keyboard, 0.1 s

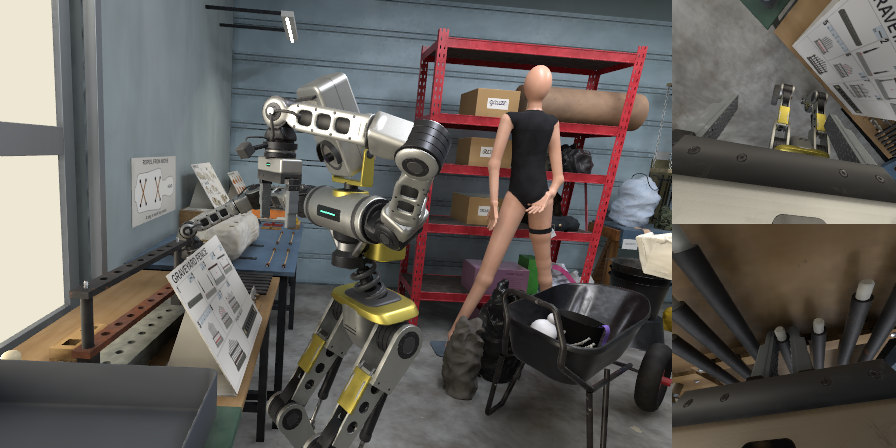R -458 524 1541, 34 94 2, -4 0 100, 15. L -113 143 857, 0 100 0, -55 0 84, 110. Base. Camera 541, 1 17 99, 100 -7 0

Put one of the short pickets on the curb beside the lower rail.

R> r6 x15
